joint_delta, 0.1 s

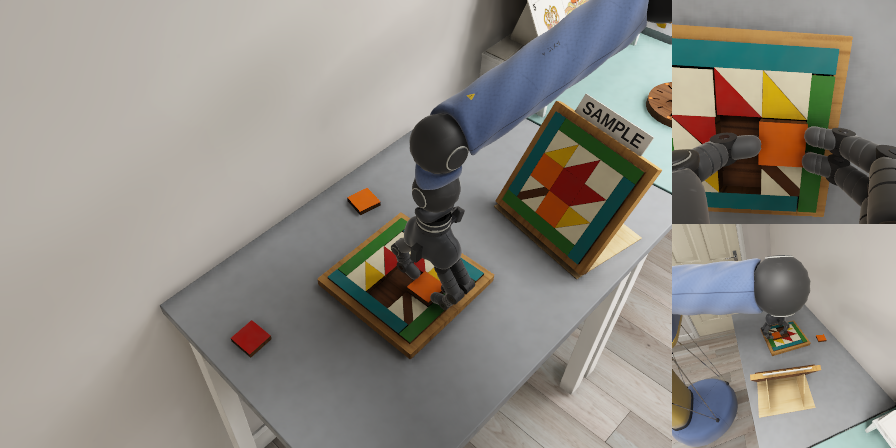R joints 100 34 -112 116 -71 -1 -10, 662 -132 37, 0 0 -100, -100 -1 0, 44, tips 0 -36 160, 15 31 160, -15 31 160. Torso joints 713. Base. Camera 203 460 1045, 52 -43 -74, -68 -73 -6

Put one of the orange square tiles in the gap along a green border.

R496499499498502496498485t500503498i500497499m500498499 B500500500
